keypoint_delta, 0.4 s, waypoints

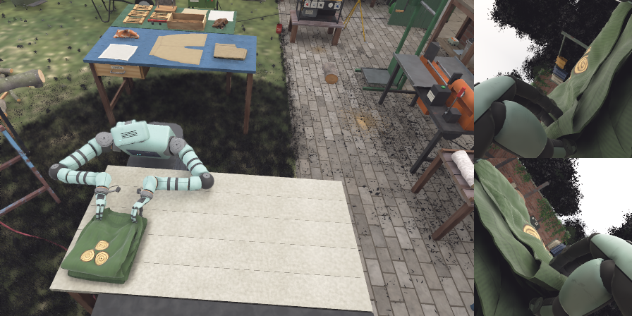R -631 1319 806, -5 73 -68, 21 -66 -72, 27, tips 12 20 105, 18 59 105, 4 59 105. L -446 1318 793, -4 73 -68, 30 66 69, 26, tips 12 -20 104, 18 -59 105, 3 -59 105. Base. Camera 1372, 3 73 68, 100 -4 0

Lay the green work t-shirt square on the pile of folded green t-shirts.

R500497499498510512503493492t500494500i500505500m500506500 L499497499505510511497493491t500507500i500494500m500494500
